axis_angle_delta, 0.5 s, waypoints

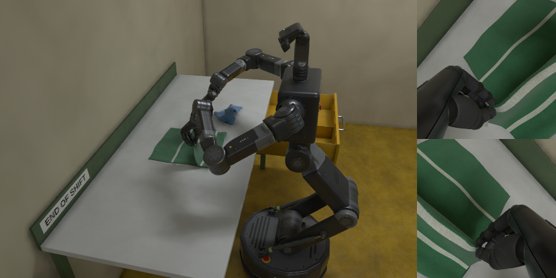R 475 -129 931, -21 -3 -98, 97 12 -22, 1, tips 16 36 125, 23 52 126, 3 51 126, -12 47 122, -27 49 110. L 477 114 931, -21 3 -98, -97 14 21, 0, tips 15 -40 125, 22 -54 126, 4 -52 125, -12 -47 122, -28 -49 110. Base. Camera -59 1486 1932, 26 -79 -56, -96 -29 -5

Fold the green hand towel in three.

right position: -0.1 0.0 0.0; rotation: 0.01 -0.96 0.27 0.1; gripper: 0.0; thumb: 0.1 2.6 -1.0; index: -0.3 -1.5 -0.6; middle: 0.1 -0.7 -0.3; ring: 0.0 0.0 0.0; little: 0.0 0.0 0.0
left position: -0.1 0.0 0.1; rotation: 0.08 -1.00 0.00 0.1; thumb: 0.2 -2.2 -0.9; index: -0.2 1.4 -0.6; middle: 0.0 0.5 -0.2; ring: 0.0 0.0 0.0; little: 0.0 0.0 0.0
base: 0.0 0.0 0.0
